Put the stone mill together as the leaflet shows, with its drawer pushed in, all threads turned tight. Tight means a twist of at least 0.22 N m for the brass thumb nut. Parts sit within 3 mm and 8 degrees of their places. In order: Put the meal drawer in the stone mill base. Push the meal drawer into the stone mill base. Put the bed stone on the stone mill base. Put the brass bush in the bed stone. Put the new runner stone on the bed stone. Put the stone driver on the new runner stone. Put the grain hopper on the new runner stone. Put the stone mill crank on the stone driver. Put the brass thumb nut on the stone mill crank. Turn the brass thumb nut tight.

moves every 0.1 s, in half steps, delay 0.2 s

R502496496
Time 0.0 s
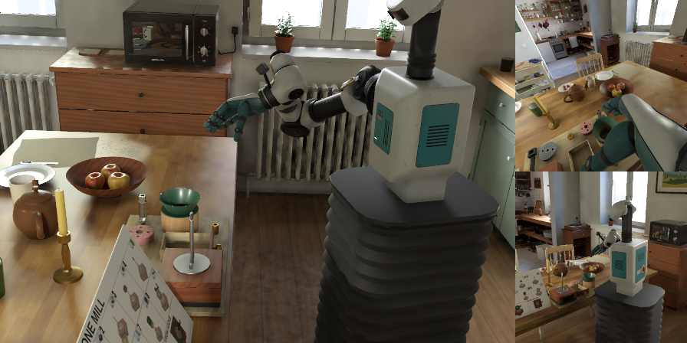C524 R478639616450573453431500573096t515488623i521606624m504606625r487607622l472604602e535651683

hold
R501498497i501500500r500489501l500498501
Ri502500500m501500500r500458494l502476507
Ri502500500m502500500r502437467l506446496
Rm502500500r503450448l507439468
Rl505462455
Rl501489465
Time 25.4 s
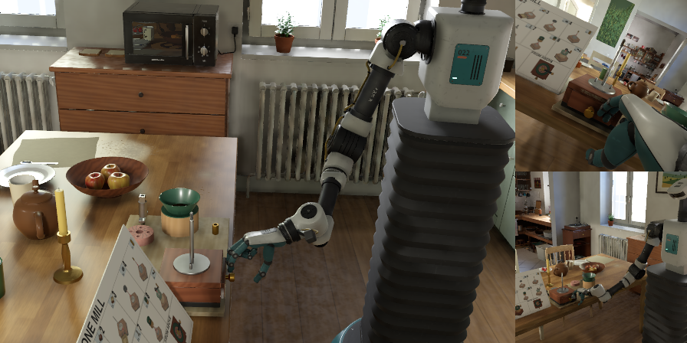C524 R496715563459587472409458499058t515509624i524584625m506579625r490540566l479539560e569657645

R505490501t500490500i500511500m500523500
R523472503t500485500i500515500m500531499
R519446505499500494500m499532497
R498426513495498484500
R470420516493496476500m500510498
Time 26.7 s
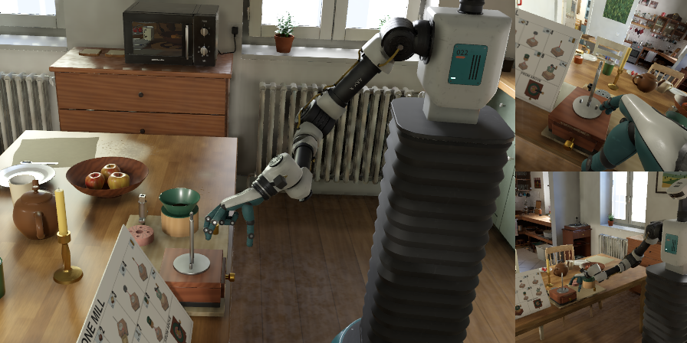C524 R486693567484592463402482499091t515494624i524600625m506600625r490540566l479539560e547644661

hold
hold
hold
R501498497
hold
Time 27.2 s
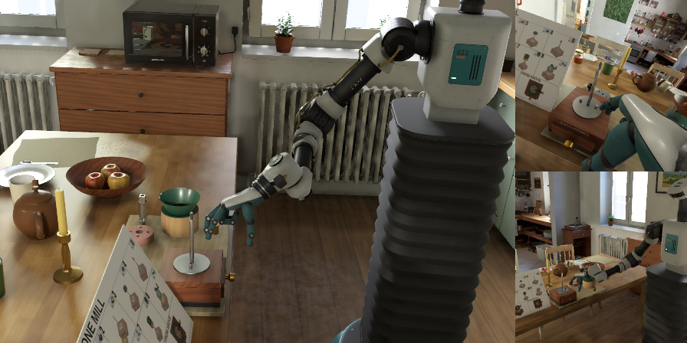C524 R486693567484592463402483499091t515494624i524600625m506600625r490540566l479539560e547644661

hold
hold
B502497498
B509489490
B518478480
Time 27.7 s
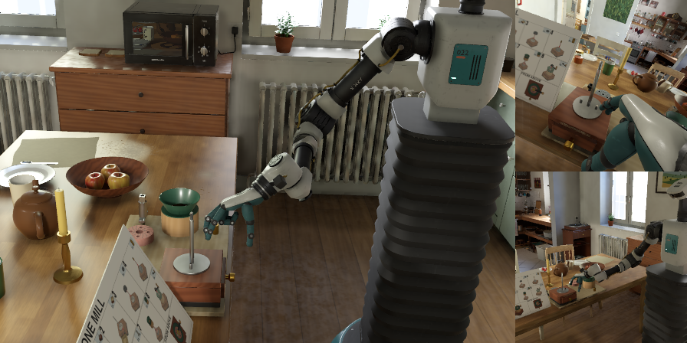C524 R486693567484592463402483499091t515494624i524600625m506600625r490540566l479539560e547644660

B527468472
B533460465
B535456461
B536455461
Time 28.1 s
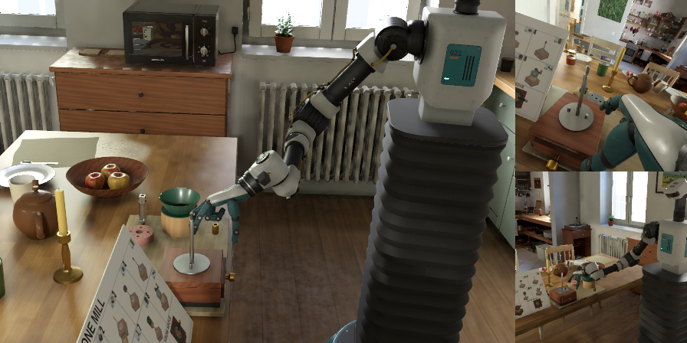C524 R473692571482591464402482504091t515494624i524600626m506600625r490540566l479539560e538644659

B533459464
B527466469
B520475478
B511486488
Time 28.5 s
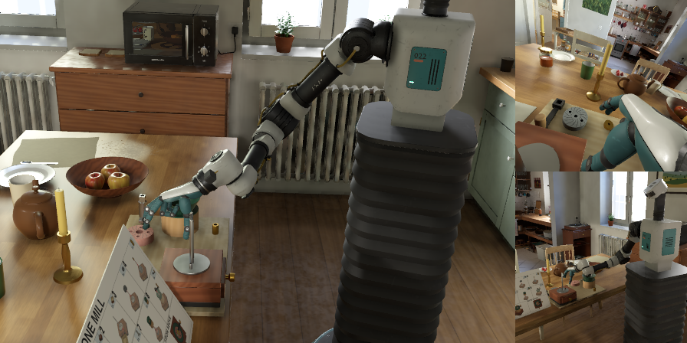C524 R442693578478592467403483516091t515494624i524600626m506600625r490540566l479539560e519644660

hold
hold
hold
hold
